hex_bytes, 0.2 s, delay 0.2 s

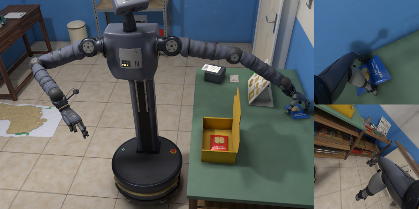R -469 1070 1219, 6 100 -6, 71 -9 -70, 96, tips 15 -12 123, 23 106 124, 6 106 126, -10 40 66, -22 39 60. L 735 1151 1405, 2 100 0, -99 2 -11, 96, tips 15 11 123, 23 -105 125, 6 -105 125, -10 -40 66, -21 -39 60. Base. Camera 1987, -4 60 80, 100 6 0

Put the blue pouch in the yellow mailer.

80080080080080080001980080080080080080080080080080080080080080080080080080080080080030F7FE83D8038007EA7FC7FF8307FF800800800800800800800800800
